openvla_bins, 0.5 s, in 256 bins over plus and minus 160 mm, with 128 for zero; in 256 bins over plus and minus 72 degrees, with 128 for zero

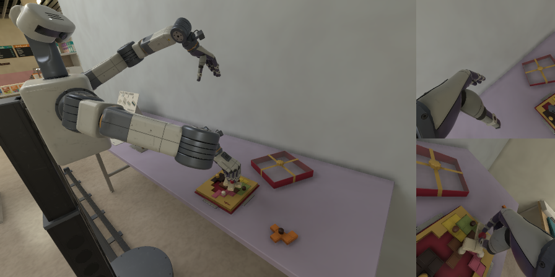R 105 176 853, 12 89 44, 86 13 -50, 5, tips 15 32 124, 16 59 125, 6 45 63, -10 43 56, -22 41 51. L 3 -288 921, 11 90 43, -77 35 -53, 96, tips 15 12 123, 21 -106 124, 4 -106 125, -13 -107 122, -28 -104 102. Base. Camera 622, -11 -90 -43

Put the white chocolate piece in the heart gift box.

90 128 155 131 157 142 0 128 128 128 128 128 128 128 128 128 128 128 128 128 128 128 128 128 128 128 128 128 255 128 128 128 128 128 128 128 128 128 128 128 128 128 128 128 128 128 128
